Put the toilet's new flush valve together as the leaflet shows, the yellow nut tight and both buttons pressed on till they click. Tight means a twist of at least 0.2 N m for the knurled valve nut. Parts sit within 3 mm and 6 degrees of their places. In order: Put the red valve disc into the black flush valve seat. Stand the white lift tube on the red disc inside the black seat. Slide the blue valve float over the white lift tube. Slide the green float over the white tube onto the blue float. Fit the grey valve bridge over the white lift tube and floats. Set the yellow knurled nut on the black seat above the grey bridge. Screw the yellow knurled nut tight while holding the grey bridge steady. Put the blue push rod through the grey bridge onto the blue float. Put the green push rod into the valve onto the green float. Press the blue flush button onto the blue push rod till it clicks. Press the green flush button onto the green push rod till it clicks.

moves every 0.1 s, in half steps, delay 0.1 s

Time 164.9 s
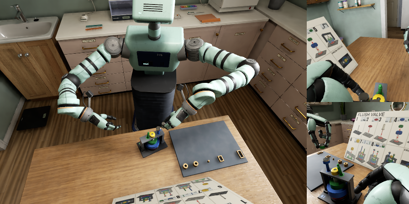C550 R461653348562567541555500417021t513516605i513563605m505536562e392650412 L511646342450583524543499590004t514471605i513448606m505462555e608614395

L425518476498496502500
L454526486
L483530496498498500500
L497520503t501493498i501507498
L503506503t501495498i501505498m500500501
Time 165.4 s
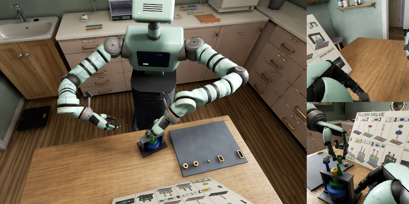C550 R461653348562567541555500417021t513516605i513563605m505536562e392650412 L497653337449583523541500591004t514471605i513448606m505462555e594617386

hold
L500498502m500501502
Lt500495499
hold
L503498503498500500500
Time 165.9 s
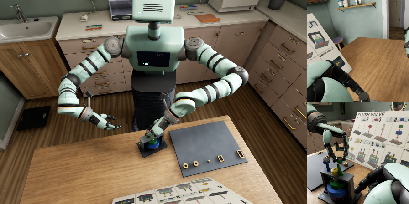C550 R461653348562567541555500417021t513516605i513563605m505536562e392650412 L497654337449583523541500591004t514472605i513448605m506463557e594618386

L503498505492500502500
L504498507489500505500
L504500509489500507500
L504500509489500507500
L504500509489500505500
